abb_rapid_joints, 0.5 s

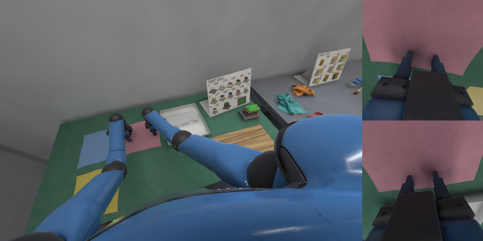R joints -25 42 40 0 -82 -65, 607 33 815, 0 0 -100, 100 0 0, 47. L joints 0 30 62 0 -92 -90, 612 217 815, 0 0 -100, -100 0 0, 47. Torso joints 697. Base. Head -17 54. Camera 100 -21 1613, 55 -17 -81, -30 -95 0
T_ROB_R: MoveAbsJ [-25.2,42.5,39.7,0.1,-81.9,-64.7], vmax, fine, tool0;
T_ROB_R: g_MoveTo 46.6;
T_ROB_L: MoveAbsJ [0.1,30.1,61.8,0.0,-92.1,-90.2], vmax, fine, tool0;
T_ROB_L: g_MoveTo 46.7;
Set_torso [697.0];
Set_base [0.0,0.0,0.0];
Set_head [-17.3,54.5];

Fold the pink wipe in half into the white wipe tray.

T_ROB_R: MoveAbsJ [-25.2,43.5,37.0,0.1,-80.4,-64.8], vmax, fine, tool0;
T_ROB_R: g_MoveTo 43.6;
T_ROB_L: MoveAbsJ [0.1,30.3,60.5,0.0,-90.9,-90.2], vmax, fine, tool0;
T_ROB_L: g_MoveTo 43.7;
Set_base [0.0,0.2,0.0];
